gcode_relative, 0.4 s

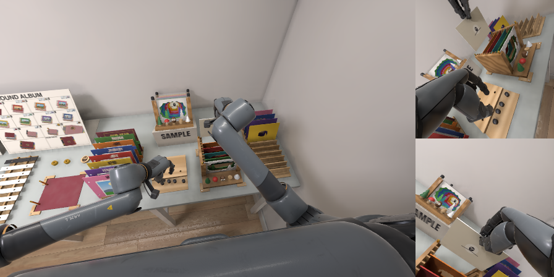R 566 -117 274, 21 1 -98, 98 3 21, 0, tips 17 41 122, 24 53 125, 6 53 124, -14 42 57. L 406 122 138, 0 -1 -100, -82 57 0, 12, tips 17 -26 123, 25 -67 124, 6 -43 74, -13 -40 66. Base. Head -8 55. Camera 122 -10 776, 57 -8 -82, -14 -99 0

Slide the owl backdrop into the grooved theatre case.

T1 G91 G1 X1.7 Y-0.7 Z-6.7 A0.4 B-0.6 C0.0 S0.0
